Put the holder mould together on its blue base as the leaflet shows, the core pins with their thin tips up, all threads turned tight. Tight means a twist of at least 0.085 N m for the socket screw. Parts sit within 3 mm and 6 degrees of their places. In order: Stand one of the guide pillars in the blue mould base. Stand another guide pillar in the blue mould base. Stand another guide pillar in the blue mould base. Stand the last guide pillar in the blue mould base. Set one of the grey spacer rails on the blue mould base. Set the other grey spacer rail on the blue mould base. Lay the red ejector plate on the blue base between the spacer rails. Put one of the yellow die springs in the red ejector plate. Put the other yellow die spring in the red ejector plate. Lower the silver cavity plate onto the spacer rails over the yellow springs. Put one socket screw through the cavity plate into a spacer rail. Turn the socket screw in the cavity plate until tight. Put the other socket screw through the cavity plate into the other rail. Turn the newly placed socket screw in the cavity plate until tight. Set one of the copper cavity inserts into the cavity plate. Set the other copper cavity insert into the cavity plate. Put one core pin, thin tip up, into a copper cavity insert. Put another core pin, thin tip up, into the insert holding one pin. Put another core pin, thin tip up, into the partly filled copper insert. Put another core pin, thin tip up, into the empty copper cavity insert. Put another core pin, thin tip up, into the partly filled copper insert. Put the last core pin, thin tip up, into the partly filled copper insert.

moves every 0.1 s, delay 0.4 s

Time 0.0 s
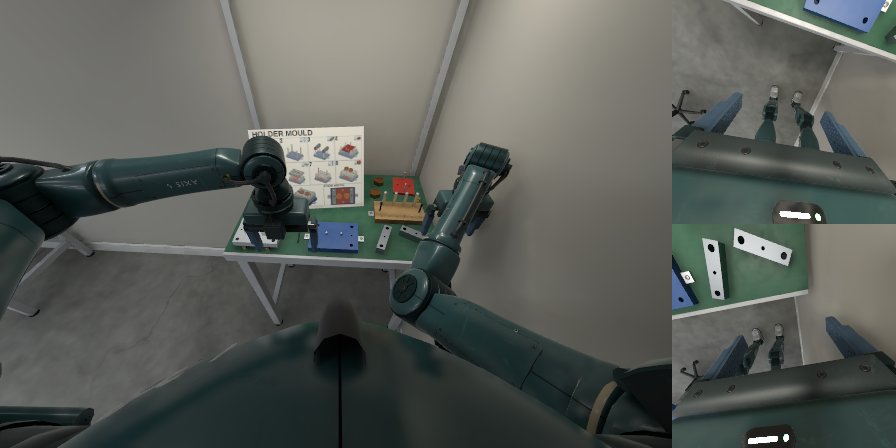C548 R574616346501600500600499499110e536590288 L473602323500600500600500500110e402548300

hold
B500501500
B500503500
B500506500
B500509500
B500513499
B499516499
B499518499
B499521499
B500524499
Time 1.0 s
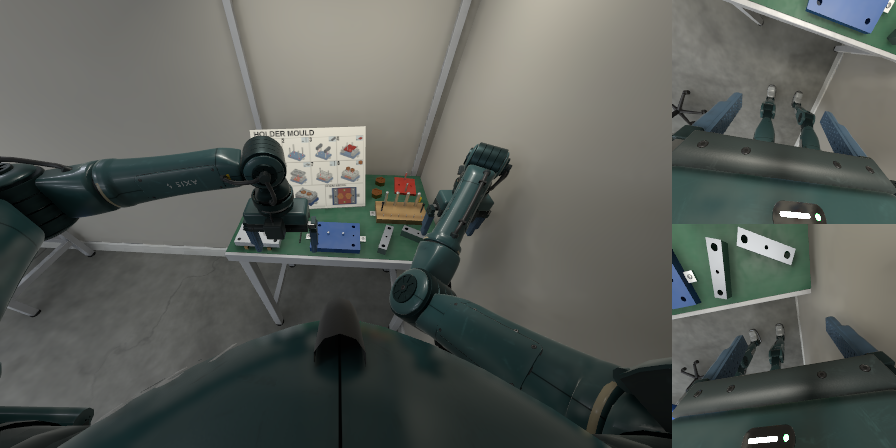C548 R574616346500600500600500499110e535590288 L473602323500600500600500500110e401548300

B500526499
B499528499
B499530499
B499533499
B499534499
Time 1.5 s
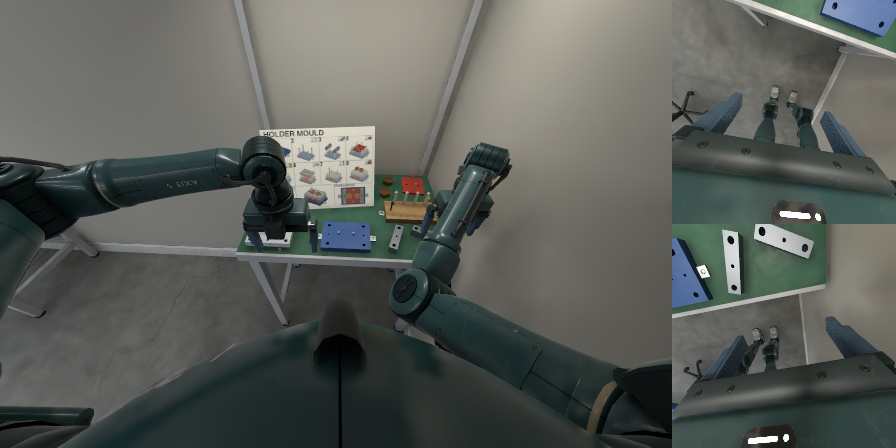C548 R574616346501600500600499499110e534590288 L473602323500600500600500500110e400548300

B499536499
B499537499
B499538498
B499539498
B499540498
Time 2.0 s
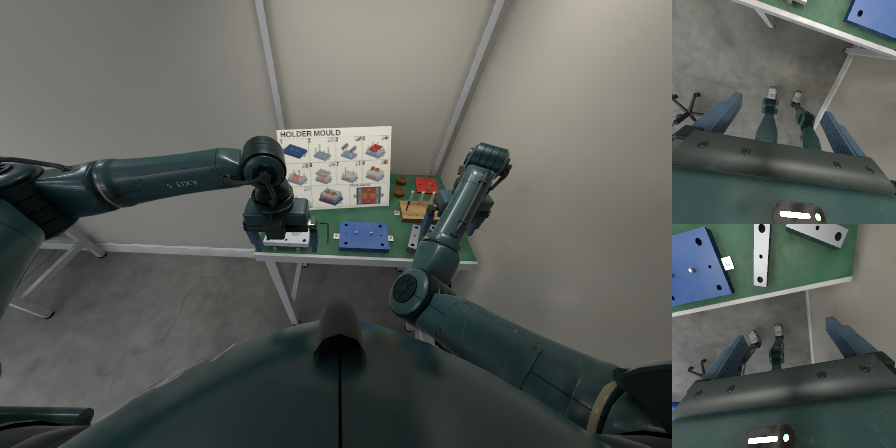C548 R574616346501600500600499499110e534590287 L473603323500600500600500499110e400548300

B499540499
B499540499
B499540499
B499539498
B499539498
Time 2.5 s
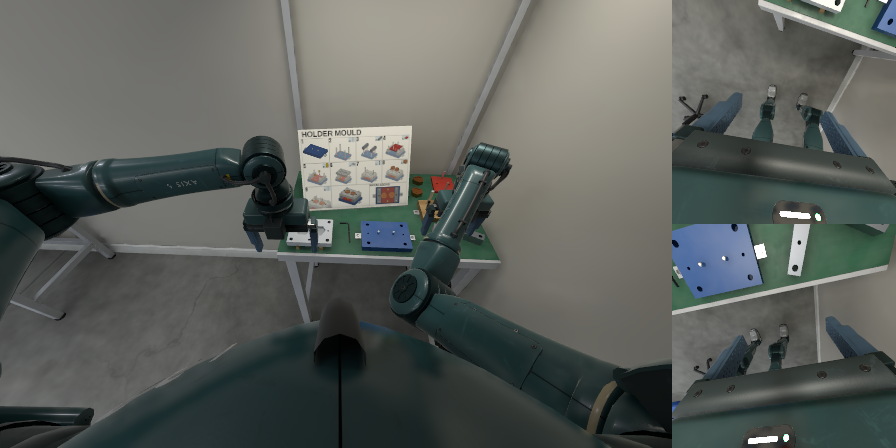C548 R574616346501600500600499499110e534590288 L473603323500600500600500500110e399548300

B499538498
B499537499
B499536499
B499534499
B499532499
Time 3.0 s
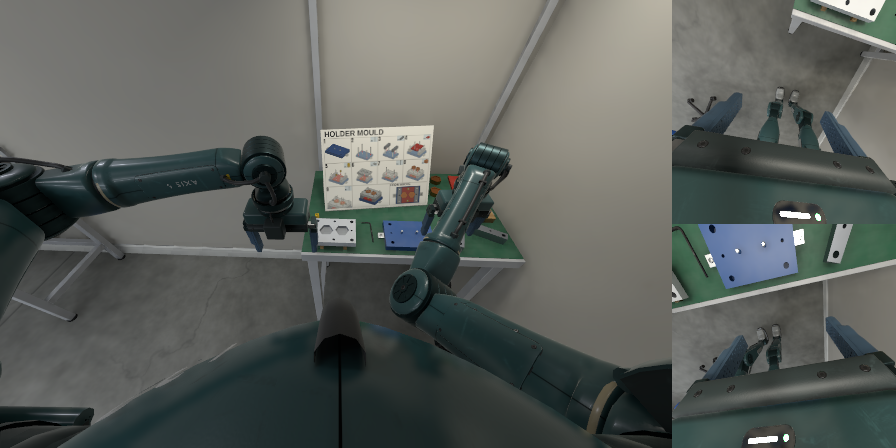C548 R574616346501600500600499499110e534590287 L473602323500600500600500500110e400548300

B499530499
B499528499
B499526499
B499523499
B500521499
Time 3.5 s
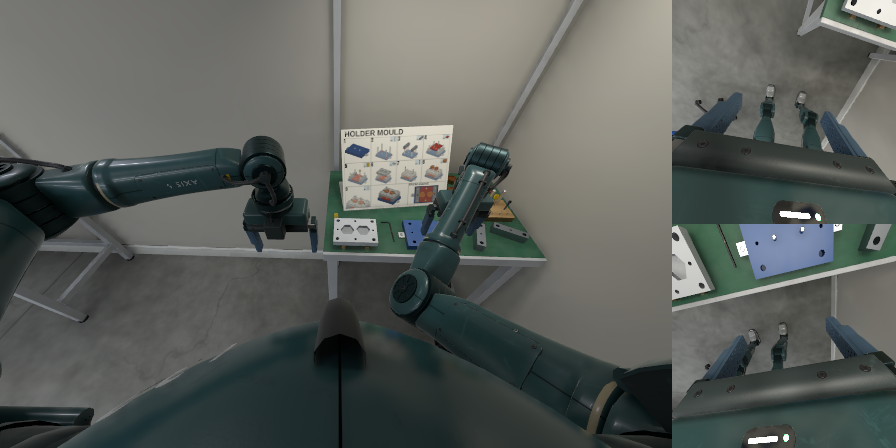C548 R575616346501600500600499499110e536590288 L473603323500600500600500499110e402548300

B500518499
B500515499
B499512499
B499509500
B500506500
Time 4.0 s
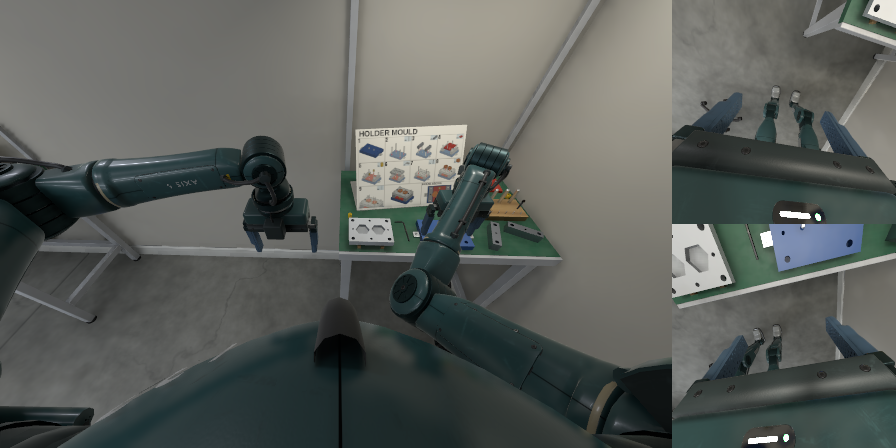C548 R574616346501600500600499499110e535590288 L473602323500600500600500499110e401548300

B500503500
hold
hold
hold
hold
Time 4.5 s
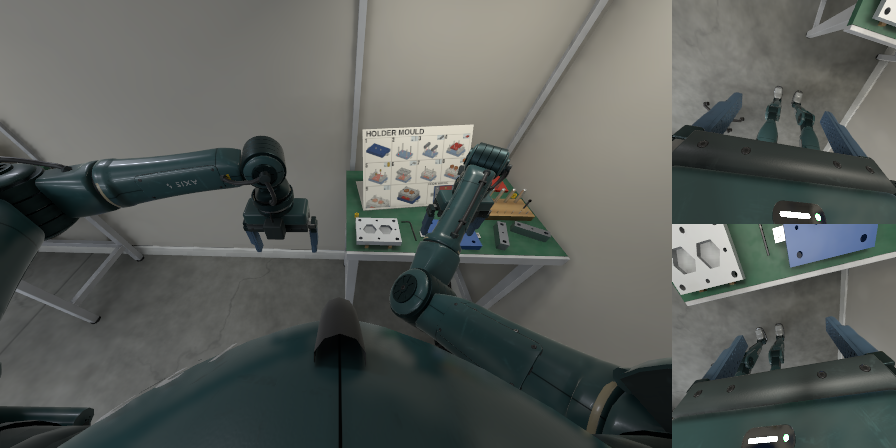C548 R575616346501600500600499499110e536590288 L473602323500600500600500499110e402548300

hold
R500499501
R501497503501500499500
R502493506503500498500e503501501
R503488509505501497500e506502501
R503484513507501496500e509501502
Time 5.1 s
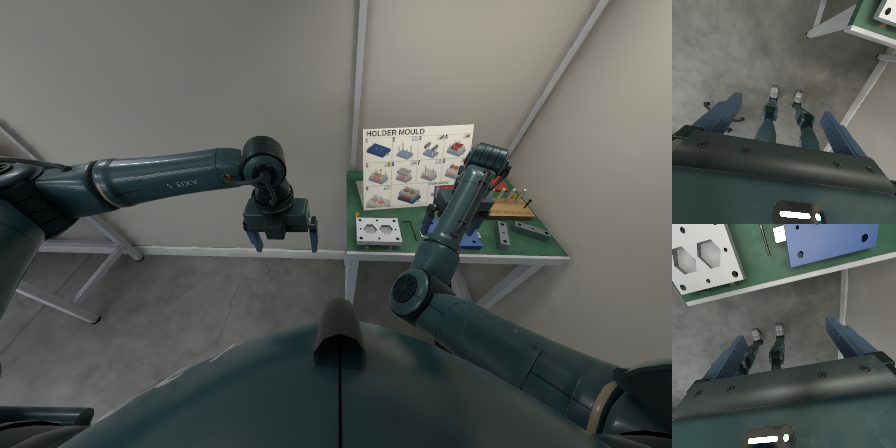C548 R574616346501600500600499499110e536590288 L473602323500600500600500500110e402548300

R502479517508500495500e510500502
R501475519509500495500e513501503
R499471520511500494500e514501504
R497468521512499493500e516501503
R493467521513498493500e518501503
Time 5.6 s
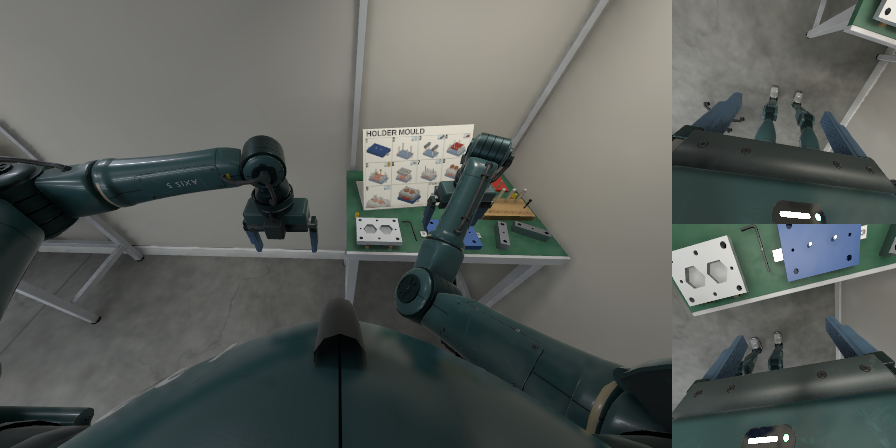C548 R576609352507599510600493498110e539590289 L473603323500600500600500499110e402548300

R488467521513497494500e520501503
R483469519513495494500e522501503
R479470517513494493500e523500503
R475473514512493493500e526499503
R472476512511492494500e529496503
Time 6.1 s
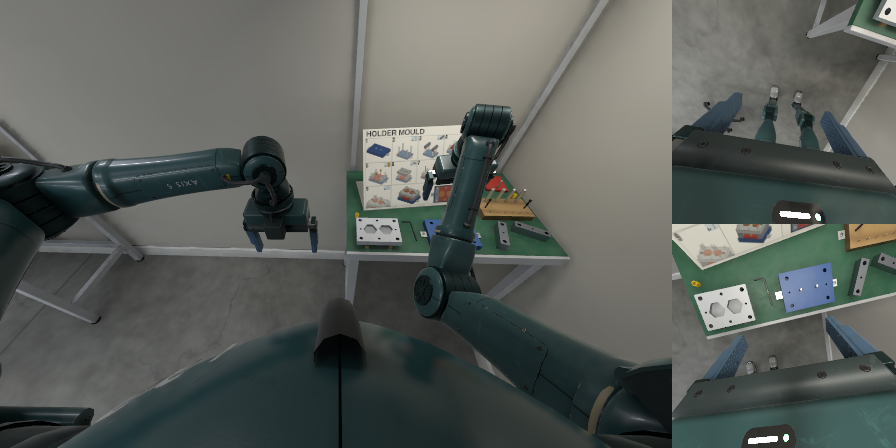C548 R572592363518593532598482497110e548590291 L473603323500600500600500499110e402548300

R471480510510491496500e534493504
R471485507509490497500e539489505
R475490504507490497500e544484505
R483496500504491499500e549478504
R492502495501493501500e552473501
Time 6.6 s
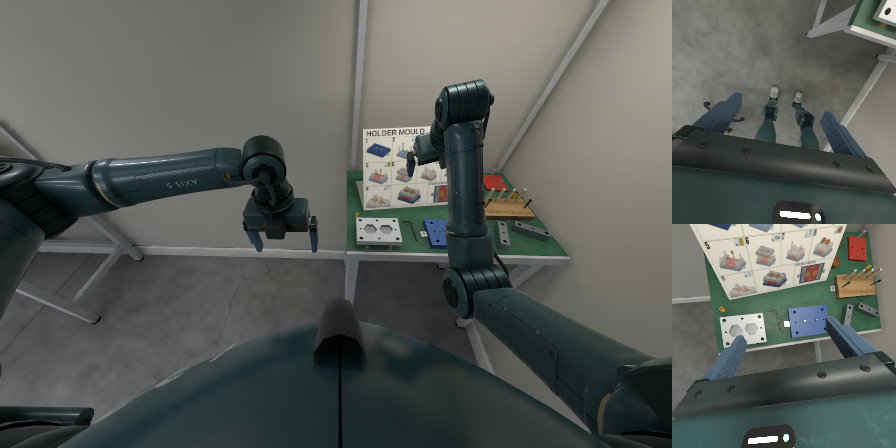C548 R559578370523581553595470505110e563588293 L473602323500600500600500499110e402548300

R501510490497496502500e552469498
R510516485494499503500e550467494
R519521480490503504500e549466489
R525523474487506506500e544466486
R529522470486509507500e540468482
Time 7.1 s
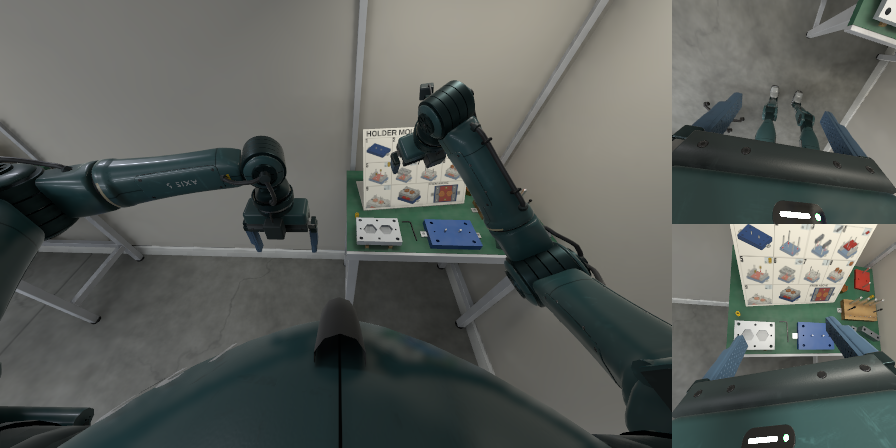C548 R551578369517578560593467516110e588576294 L473603323500600500600500499110e401548300

R531521466485511507500e537469479
R531519464485512507500e532471478
R529516463485514508500e528475477
R526512464485515508500e524478477
R522509466487514508500e520480478
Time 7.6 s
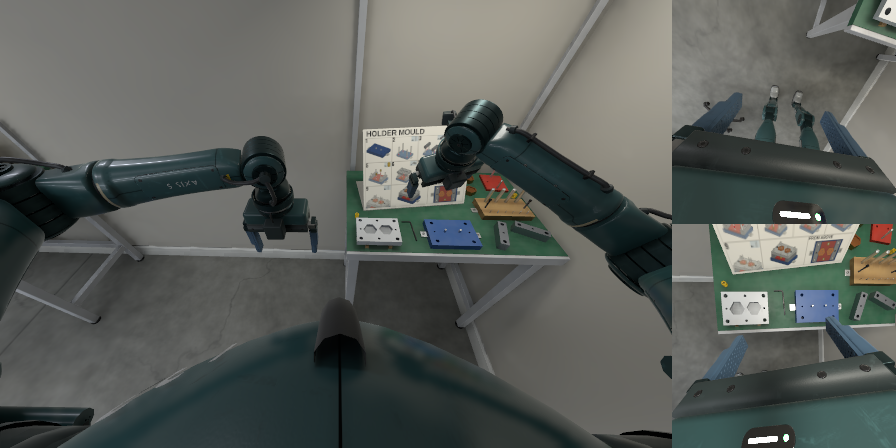C548 R564590354515591539597480510110e611559286 L473603323500600500600500500110e401548300

R518507468488513508500e517485478
R515506472490512507500e513488481
R511504477491511506500e511490483
R508503481493509505500e507492488
R505501486495507503500e505495491
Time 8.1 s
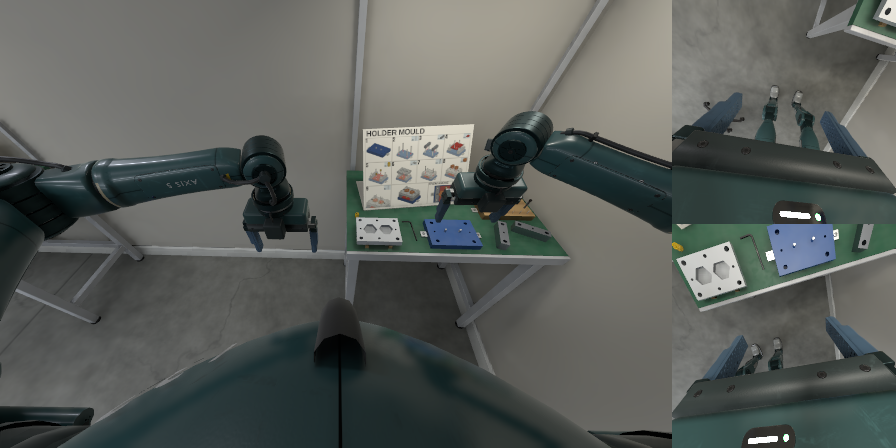C548 R577596335507599512599494488110e624548274 L473602323500600500600500500110e402548300

R503501491497504502500e503498494
R501500496e501498498
hold
hold
hold
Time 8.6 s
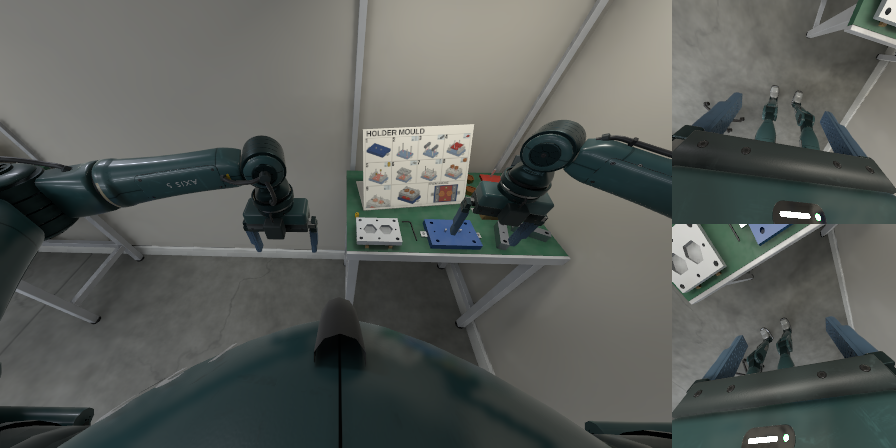C548 R581598326500600501596500474110e628544267 L473602323500600500600500500110e402548300

hold
R500503500 L500503500
R500510500e500510500 L500509500e500509500
R500518500e500519500 L500517500e500518500
R500524500e500524500 L500524500e500523500
R500526500e500524500 L500527500e500524500
